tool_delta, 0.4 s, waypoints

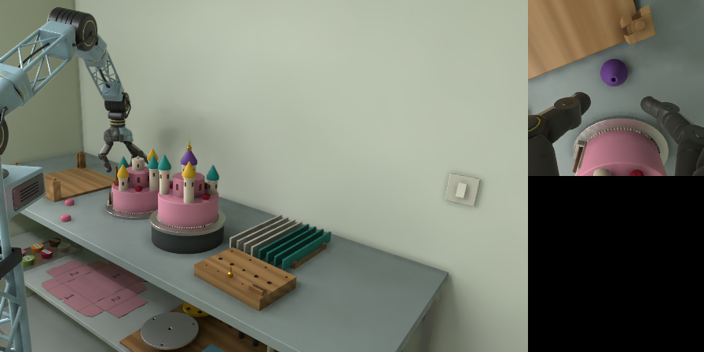R -587 547 1788, 0 100 -1, 86 0 51, 63, tips 0 -44 176, 30 125 157, 0 42 178, -30 124 157. Base. Camera 658, 2 29 96, 100 -6 0

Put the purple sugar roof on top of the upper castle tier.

R513499534500501502501t500500500i500500500m500500500r500500500 B500500500
